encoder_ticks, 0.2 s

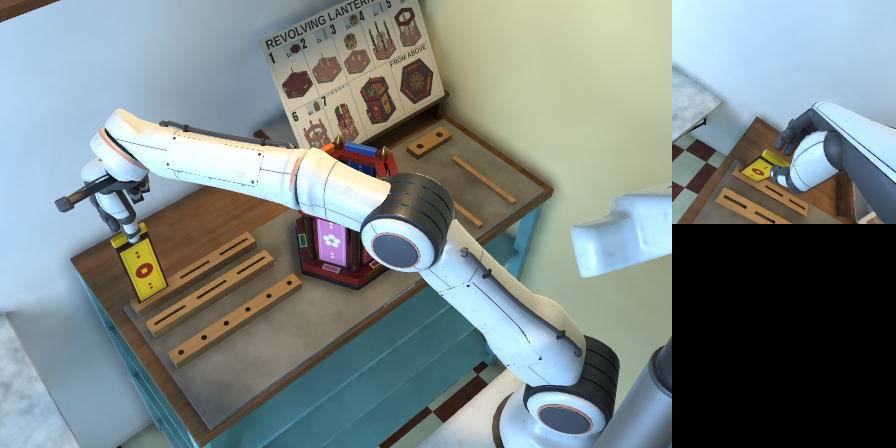R joints -29 40 55 -37 66 18, 769 343 229, -6 0 -100, 100 -1 -6, 28, tips 21 42 177, 34 91 178, 9 91 178, -14 57 93, -31 55 85. Torso joints 483. Base. Camera -92 539 1129, 52 -41 -75, -64 -77 -2
1722,2506,2673,1627,2797,2251,28,21,42,177,34,91,178,9,91,178,-14,57,93,-31,55,85,483,0,0,2048

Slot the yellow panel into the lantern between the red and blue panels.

1724,2514,2675,1630,2794,2256,28,21,42,177,34,90,178,9,91,178,-14,57,93,-30,55,84,483,0,0,2048
